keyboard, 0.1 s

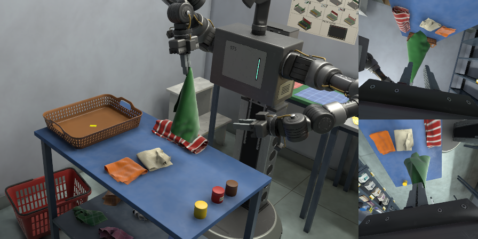R 64 534 1405, 18 97 -17, 68 0 73, 2. L 258 663 1252, -75 31 59, -62 0 -78, 28. Base. Camera 947, 3 47 88, 100 -7 0

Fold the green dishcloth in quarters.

R> x2
